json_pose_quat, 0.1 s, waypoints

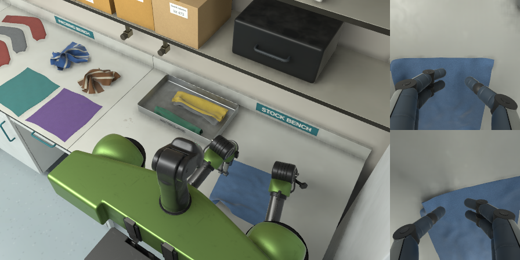R 587 -100 67, 0 0 -100, -100 0 0, 32, tips 0 -25 146, 12 24 147, -12 24 147. L 565 147 64, 0 0 -100, 100 6 0, 32, tips 0 25 145, 12 -24 147, -12 -24 147. Base. Camera -272 -265 1437, 52 36 -77, 56 -83 -1
{"right": {"position": [0.587, -0.100, 0.067], "rotation": [0.002, 0.707, -0.707, 0.000], "gripper": 0.032, "thumb": [0.000, -0.025, 0.146], "index": [0.012, 0.024, 0.147], "middle": [-0.012, 0.024, 0.147]}, "left": {"position": [0.565, 0.147, 0.064], "rotation": [0.000, 0.685, 0.728, -0.001], "gripper": 0.032, "thumb": [0.000, 0.025, 0.145], "index": [0.012, -0.024, 0.147], "middle": [-0.012, -0.024, 0.147]}, "base": [0.000, 0.000, 0.000]}

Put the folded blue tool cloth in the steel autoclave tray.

{"right": {"position": [0.598, -0.099, 0.050], "rotation": [-0.001, 0.698, -0.716, -0.002], "gripper": 0.033, "thumb": [0.000, -0.025, 0.145]}, "left": {"position": [0.567, 0.150, 0.046], "rotation": [-0.002, 0.700, 0.714, 0.002], "thumb": [0.000, 0.026, 0.145]}, "base": [0.000, -0.001, 0.000]}
